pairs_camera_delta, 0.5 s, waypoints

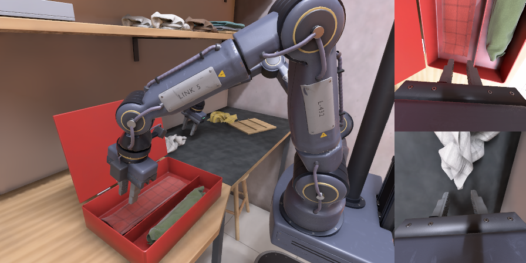R -45 -8 1104, -30 80 53, -77 -53 36, 43. L -166 150 535, -24 84 50, 79 46 -40, 26. Base. Camera 471, 2 -93 -38

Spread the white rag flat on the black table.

R: position x=-22 y=+32 z=+20 rotation rx=-4.0 ry=+2.2 rz=-5.9 grip=-3 | L: position x=+0 y=+0 z=+0 | base forward=+0 left=+0 turn_left=+0.0
